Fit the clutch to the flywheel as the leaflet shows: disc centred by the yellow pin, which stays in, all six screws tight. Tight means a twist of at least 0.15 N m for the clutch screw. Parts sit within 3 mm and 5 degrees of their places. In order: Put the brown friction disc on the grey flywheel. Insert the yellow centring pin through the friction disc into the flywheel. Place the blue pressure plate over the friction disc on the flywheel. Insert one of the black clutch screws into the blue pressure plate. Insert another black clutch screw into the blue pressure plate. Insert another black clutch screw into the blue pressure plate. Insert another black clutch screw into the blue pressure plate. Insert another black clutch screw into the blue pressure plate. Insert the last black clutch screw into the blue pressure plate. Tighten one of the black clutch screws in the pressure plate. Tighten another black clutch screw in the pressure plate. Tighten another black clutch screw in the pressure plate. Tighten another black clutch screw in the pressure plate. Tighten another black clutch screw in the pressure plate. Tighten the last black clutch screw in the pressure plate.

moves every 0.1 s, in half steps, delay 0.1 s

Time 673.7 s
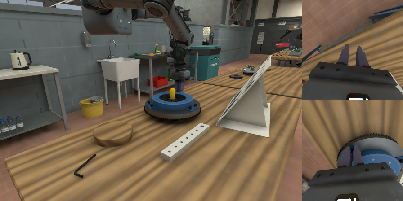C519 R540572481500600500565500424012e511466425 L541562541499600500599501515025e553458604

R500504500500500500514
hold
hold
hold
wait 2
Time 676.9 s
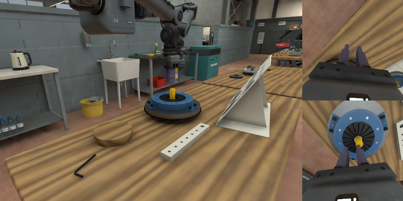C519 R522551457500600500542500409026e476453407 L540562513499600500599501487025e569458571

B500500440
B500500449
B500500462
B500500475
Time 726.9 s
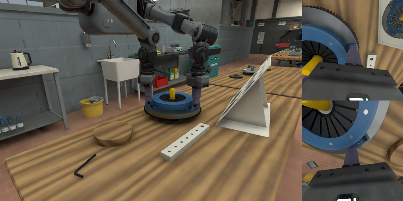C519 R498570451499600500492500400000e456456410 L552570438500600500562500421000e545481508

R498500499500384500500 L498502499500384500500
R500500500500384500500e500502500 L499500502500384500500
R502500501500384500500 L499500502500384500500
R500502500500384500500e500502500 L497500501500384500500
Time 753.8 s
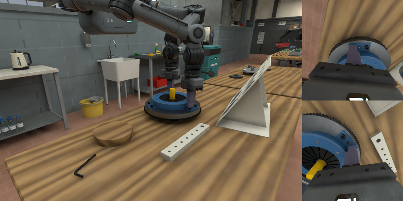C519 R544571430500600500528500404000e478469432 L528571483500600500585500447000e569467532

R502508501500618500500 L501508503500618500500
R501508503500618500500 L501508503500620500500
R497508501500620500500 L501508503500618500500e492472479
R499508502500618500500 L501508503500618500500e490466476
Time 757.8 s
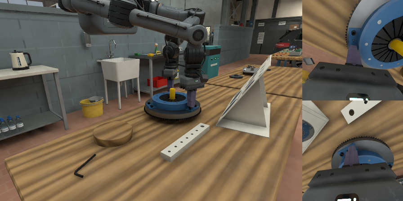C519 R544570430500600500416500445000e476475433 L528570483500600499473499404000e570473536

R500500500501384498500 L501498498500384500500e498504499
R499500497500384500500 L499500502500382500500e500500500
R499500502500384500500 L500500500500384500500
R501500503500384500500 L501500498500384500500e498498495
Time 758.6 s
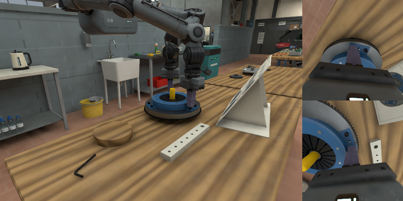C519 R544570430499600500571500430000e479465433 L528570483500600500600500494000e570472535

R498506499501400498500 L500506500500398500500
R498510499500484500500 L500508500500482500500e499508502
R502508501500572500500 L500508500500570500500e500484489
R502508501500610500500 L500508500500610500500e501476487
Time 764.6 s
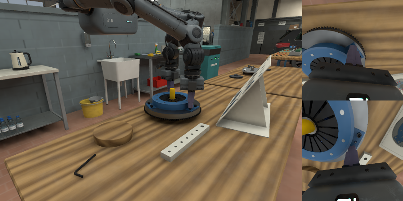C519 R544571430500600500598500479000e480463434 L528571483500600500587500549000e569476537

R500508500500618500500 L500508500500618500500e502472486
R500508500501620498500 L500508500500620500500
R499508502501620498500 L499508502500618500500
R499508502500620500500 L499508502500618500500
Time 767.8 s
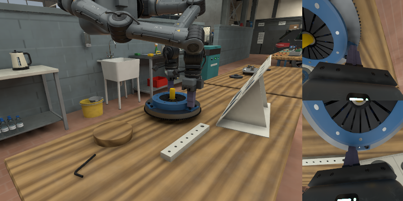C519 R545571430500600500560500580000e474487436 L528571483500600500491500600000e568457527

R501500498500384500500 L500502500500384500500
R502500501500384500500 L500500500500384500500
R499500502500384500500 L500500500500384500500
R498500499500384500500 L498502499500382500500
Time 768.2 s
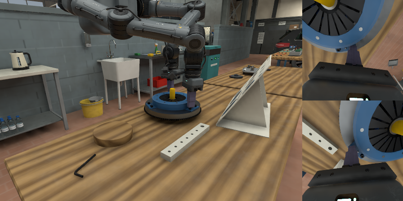C519 R544571430500600500475500597000e474484435 L528571483500600500417500556000e569463531

R500502500500384500500 L500502500500382500500e500526511
R502500501500382500500 L500500500501384498500
R502498501500382500500 L500500500500384500500
R500500500500384500500 L500500500500384500500
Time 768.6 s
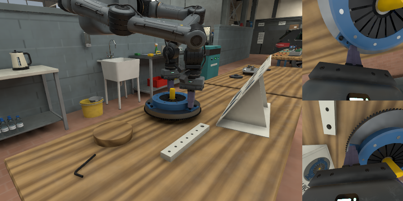C519 R544571430500600500405500531000e475481434 L528571483500600500408500460000e570470534

R500500500500384500500 L500500500500384500500e498512504
R500500500500384500500 L500502500500384500500e499498497
R501500498501384498500 L500500500500384500500e499498497
R500500500501384498500 L500500500500384500500e499498497
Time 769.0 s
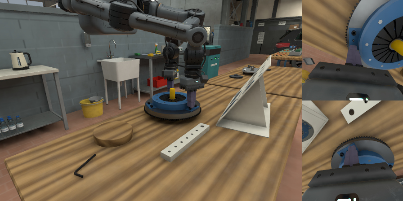C519 R544571430500600500416500446000e476478434 L528571483500600500473500404000e570473536

R498500499500384500500 L500500500500382500500
R500500500500384500500e507472499 L500500500500382500500e499498497
R500500500500384500500 L500500500502384501500
R500500500500384500500 L499500497500384500500e498498495
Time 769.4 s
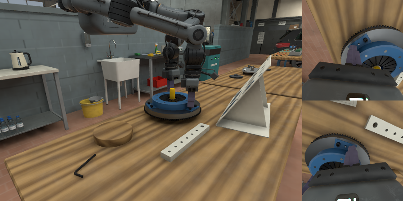C519 R544571430500600500489500401000e477473433 L528571483500600500559500419000e570473536

R499500502500384500500 L500502500500384500500e500494496
R498500504500382500500 L501500498500384500500e501496498
R499500502500384500500 L501500498500382500500e499500497
R500504500500384500500 L500502500500382500500
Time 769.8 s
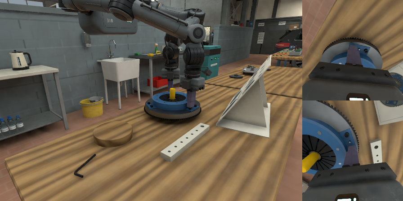C519 R544571430499600500571500430000e479468433 L528571483500600500600500494000e570473536

R500506500500400500500 L500506500500400500500
R500508500500484500500 L499510502500482500500e498506499
R500508500501572498500 L500510500500570500500e500482489
R500508500501610498500 L500508500500610500500e499478487
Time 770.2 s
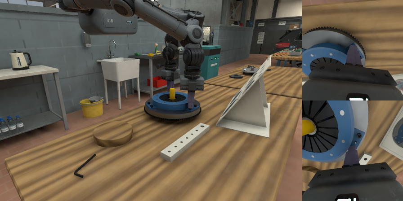C519 R544572430499600499599500485000e480464434 L528572483500600500584500554000e569475536

R500508500500618500500 L500508500500618500500e499478487
R500508500500620500500 L500508500500620500500e498476484
R500508500500620500500 L500508500500620500500e499486491
R500508500501620498500 L500508500500618500500e498488490
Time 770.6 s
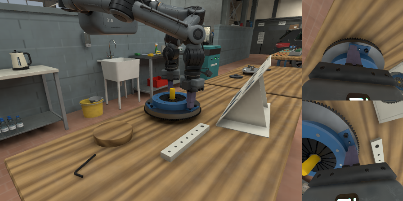C519 R544572430500600500549500413000e478470433 L528572483500600500594500467000e569469533

R499508502501620498500 L500508500500618500500e497478486
R499508502500618500500 L499508502500620500500e496474483
R499508502500618500500 L499508502498620499500e494474482
R499508502501620498500 L499508502498618499500e492474479
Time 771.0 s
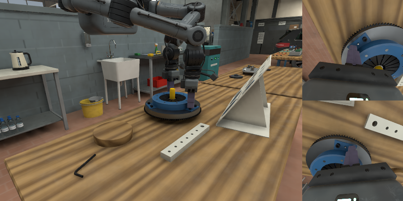C519 R544572430500600500463500407000e477475433 L528572483499600500533500406000e569464531

R498508504501620498500 L499508502500618500500e492472479
R500508504500620500500 L501508503500620500500e488476477
R500508504502620501500 L501508503500620500500e494490489
R501508503501618498500 L501508503500618500500e496500494
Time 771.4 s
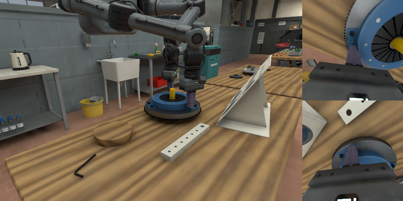C519 R544572430500600499404500471000e476479434 L528572483499600500448500415000e567457526

R499508502501618498500 L501508503500618500500e500504500
R501508503500620500500 L501508503498620499500e500504500
R501508503500620500500 L502508501498620499500e500504500
R501508503501618498500 L504508502500618500500e501510503
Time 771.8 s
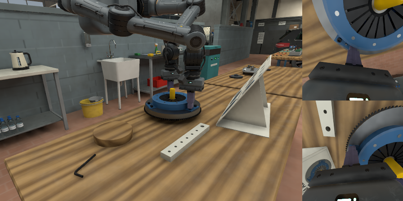C519 R544572430500600500412500547000e475483435 L527572483500600500403500476000e567457526

R500508504501618498500 L504508502500618500500e497504497
R500508504500620500500 L504508502500618500500e495494491
R501508503503620499500 L502508501498618499500e497506497
R503508503503618499500 L502508501498618499500e500506500
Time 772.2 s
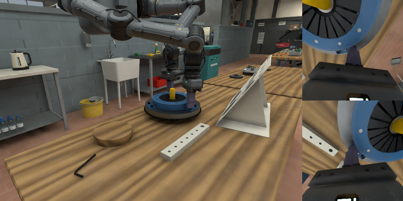C519 R544572430500600499492501600000e474486436 L527572483499600500428499569000e567456525

R503508503501618498500 L503508499500618500500e500506500
R503506503501620498500 L503506499500620500500e498494495
R501504503501612498500 L503504499498610499500
R501502503500570500500 L503502499498568499500
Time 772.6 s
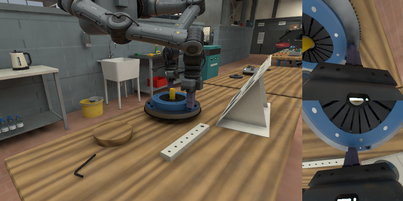C519 R544572430500600500573501569000e473489437 L527572483500600500508500600000e566455525

L503502499500526500500
R502502501
hold
hold
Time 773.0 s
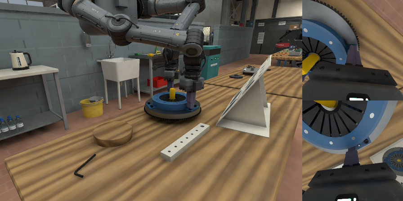C519 R544572430499600499590501544000e473490437 L528572483500600500538500593000e566453524

R503498499501454498500 L501498503500452500500
R503494499501404498500 L501494503500404500500
R501494498500388500500 L499494502501388498500
R499498497499388502500 L500498500501388498500
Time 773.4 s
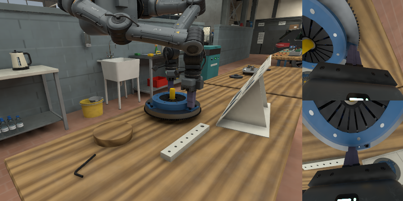C519 R545571430500600500561500580000e473489436 L528571483500600500492500600000e567456526

R499500497500386500500 L500502500500386500500
R500502500500386500500 L502502501500386500500
R500500500500386500500 L499500502500386500500
R500500500500386500500 L500500500500386500500
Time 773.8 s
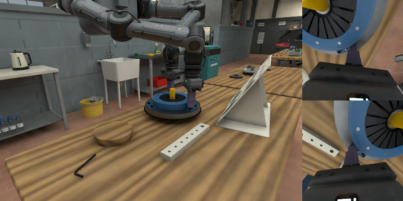C519 R544571430500600500479500598000e474486435 L528571483500600501419499558000e569463530

R500500500500386500500 L500502500500386500500e502520512
R500500500500386500500 L500502500501386498500
R500500500500386500500 L501500498501386498500
R500500500500386500500 L498500499500388500500
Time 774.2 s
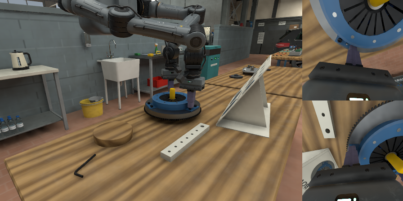C519 R544571430500600500411500546000e475483435 L528571483500600500403500475000e570468533

R500500500500386500500 L500500500500388500500
R499500502500386500500 L500500500500386500500e499512506
R500500500500386500500 L499502502500386500500e500500500
R500500500500386500500e505478493 L500500500501386498500e498500499
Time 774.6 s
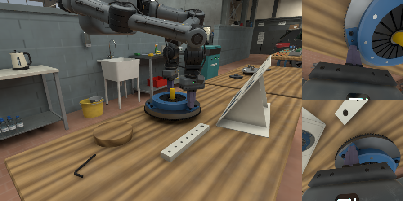C519 R544571430500600500404500472000e475480434 L528571483499600500447500415000e570473536

R502500501500386500500 L500500500501386498500e501496498
R500500500500388500500 L499500497500386500500
R500500500501388498500 L500500500500386500500e501494498
R498500499501386498500 L499502502500386500500
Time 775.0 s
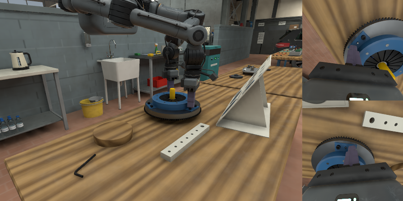C519 R545571430500600500470500405000e477475433 L528571483500600500541500409000e569474536

R500500500500386500500 L501500498500386500500e501494498
R499500502500386500500 L500500500500384500500e499498497
R501500503500386500500 L501498498500386500500e499506502
R498500499500386500500 L498502499500386500500e500502500
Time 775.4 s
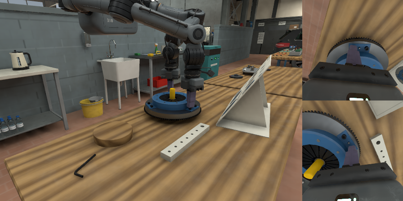C519 R544571430500600500554500416000e478471432 L528571483500600500596500473000e569473536

R499502502500386500500 L501504498500386500500e498504499
R500506500500402500500 L501506498500402500500
R500508500500484500500 L500508500500484500500
R500508500500570500500 L499508502500570500500
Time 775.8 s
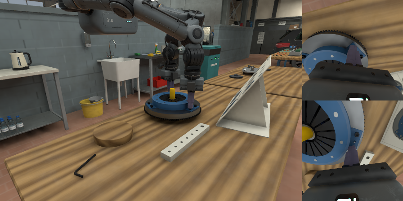C519 R544572430500600500596500472000e479466433 L528572483500600500590500543000e569475536

R500508500500608500500 L500508500500606500500e501478487
R500508500500616500500 L500508500500614500500e501470483
R500508500500616500500 L499508502500616500500
R499508502500616500500 L499508502500616500500
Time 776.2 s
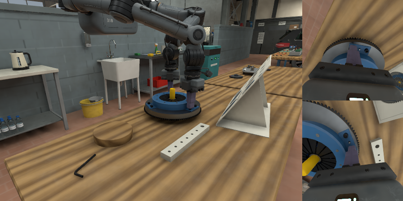C519 R544572430500600500549500413000e478470433 L528572483500600500595500468000e569471534

R499508502500618500500 L501508503500618500500
R497508501500616500500 L501508503500616500500
R498508499500616500500 L501508503501616498500
R498508499500616500500 L501508503501616498500
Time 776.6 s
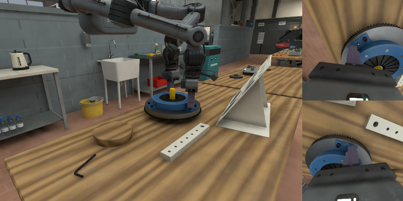C519 R545572430500600500475500403000e477475434 L528572483499600500546500411000e569466531

R497508501500616500500 L501508503500616500500
R497508501500618500500 L499508502500616500500e493474482
R498508504500616500500 L498508506500618500500e492466479
R498508504501616498500 L498508506500618500500e497488492
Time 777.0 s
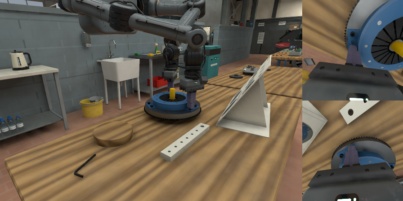C519 R544572430500600500406500467000e476479434 L528572482500600500452500412000e568460528

R498508504501616498500 L499508508500616500500e499496497
R500508504500616500500 L499508508500614500500e500500500
R500508504500618500500 L501508507501614498500e497504497
R501508503501616498500 L502508505501614498500e500506500
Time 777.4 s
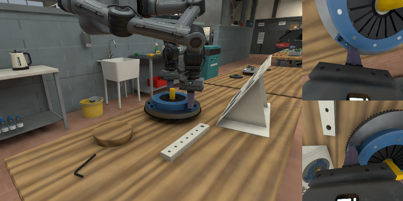C519 R544572430500600499409500541000e475483435 L527572483500600500404500471000e567457526

R501508503501616498500 L503508503500616500500e501508503
R504508502501616498500 L503508503502616501500e500504500
R504508500501616498500 L503508503500614500500e496498494
R506508501501618498500 L502508501500614500500e500506500
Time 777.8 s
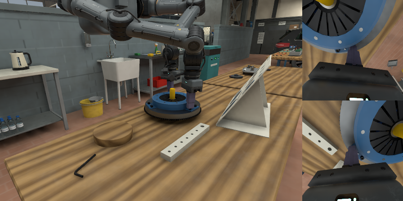C519 R544572430500600499483501599000e474486436 L528572483500600500423500563000e567457526

R504508500500618500500 L499508502500614500500e497508497
R503508499500616500500 L499508502500614500500e494490489
R500506500501616498500 L498506504500616500500
R501502498499608497500 L500502504500604500500
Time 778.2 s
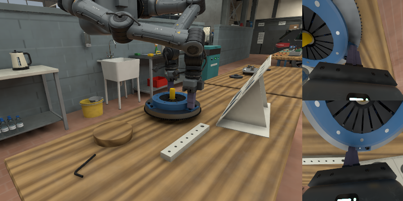C519 R545572430499600500565500576000e474488438 L528572483500600500499500600000e567455525

R503498493 L501498509501556498500
R506492492500506500500 L501492513501506498500
R508492492500492500500 L501492509500490500500
hold
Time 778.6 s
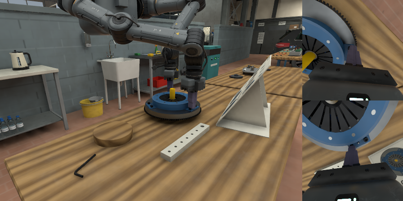C519 R545571428500600500586500550000e474489438 L528571485500600500531500595000e566451524

hold
hold
hold
hold
R500500500500476500518 L500500500500478500518
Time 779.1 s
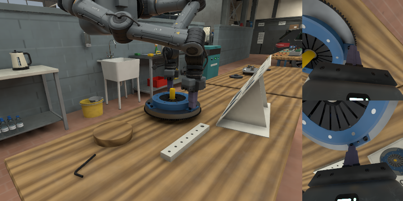C519 R546571428500600500586500551000e475488438 L528571485500600500530500595000e566451524

R500500500500450500500 L500500500500452500500
R500500500500424500500 L502500501500426500500
R500500500500402500500 L500502500500406500500
R500500500500394500500 L500502500500398500500
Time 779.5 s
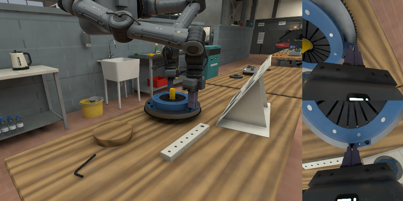C519 R546571428500600500570500571005e475487438 L528571485500600500505500600005e567454526

R498500499500392500500 L500500500500396500500
R500500500500392500500 L500500500500396500500e506526516
R500502500500392500500 L500500500500398500500
R499502502500392500500 L500500500500398500500
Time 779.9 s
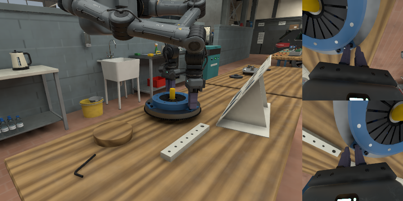C519 R546571428500600500497500600018e475485437 L528571485500600500434500575018e569460530

R500500500500392500500 L500502500500396500500
R500498500500392500500 L500502500500398500500e502522512
R502500501500392500500 L498500499500402500500
R502500501500392500500 L495500496500416500500
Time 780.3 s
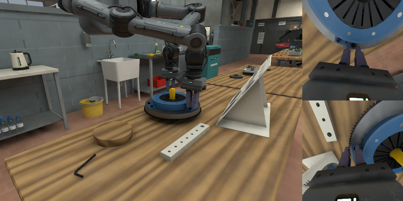C519 R545571428500600500418500557018e476482436 L528571485500600500400500496018e570466534

R500500500500392500500 L495502496500434500500
R500500500500392500500 L495506496500456500500
R500500500500392500500 L497508497501478498500
R500500500500392500500 L498508499501492498500
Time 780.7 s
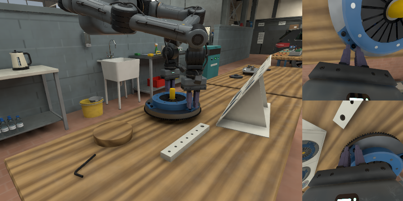C519 R546571428500600500403500478018e477480436 L527571484499600500415499447018e570470535

R500500500500396500500 L500506500
R502500505501410498500 L500504500
R501502509501428498500
R498504506500452500500
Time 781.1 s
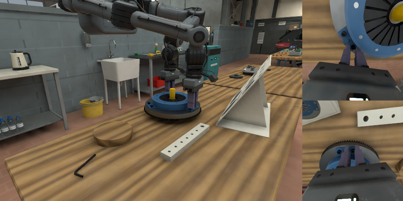C519 R546571428500600500439500420018e478477436 L527573484500600500417500444018e569471534

R501508503500476500500
R503508503500490500500
R499506502
R498504499
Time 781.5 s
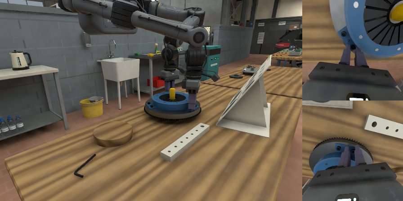C519 R546572430500600500468500405018e478477436 L527573484500600500417500444018e569471534

hold
hold
R500500500500500500482 L500500500500500500482
hold
hold
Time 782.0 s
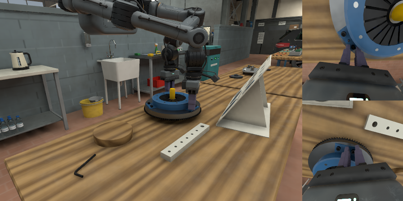C519 R546573430500600500468500405018e478477436 L527573484500600500417500444018e569471534

hold
hold
hold
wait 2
R501500498500542500500 L504500502500540500500
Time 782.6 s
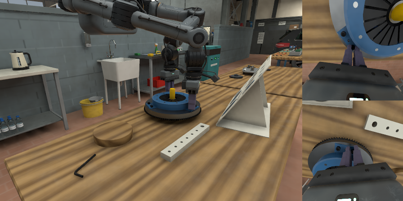C519 R546573430500600500468500405012e478477436 L527573484500600500417500444011e569471534

R499500497500582500500 L506500502500582500500e501478492
R497500497500594500500 L506500502500596500500
R496500498500590500500 L506500501500590500500
R498500499500556500500 L504500502500556500500
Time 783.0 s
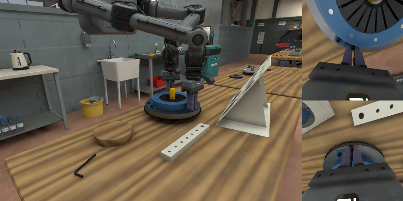C519 R545573429500600500422500438011e477479436 L528573484500600500400500497012e569467533

L504500502500522500500
hold
hold
R500500500501534498500 L504500502500532500500e496488490
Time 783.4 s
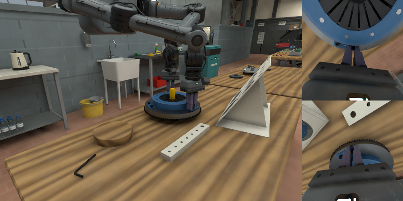C519 R545573429500600500413500451011e477480436 L528573484500600500401500515012e569466532

R498500499501568498500 L504500500500564500500
R496500500500578500500 L505500498500576500500
R497500501502570501500 L505500498500570500500
R500500500502542501500 L504500500501542498500
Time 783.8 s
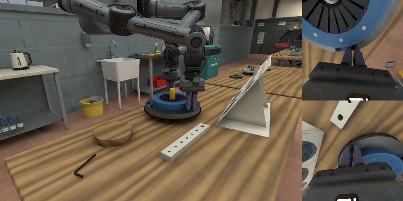C519 R544573428500600499401500488012e475482435 L528573484500600500414500551011e569462531

R500500500500516500500
L502500501500502500500
hold
R502500501500500500514 L502500501500500500514
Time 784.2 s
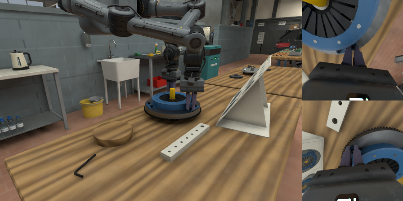C519 R544573428500600500400500508012e475483435 L529573484500600500425500566010e569461530

R502500501500498500505 L502500501500500500506
hold
hold
hold
hold
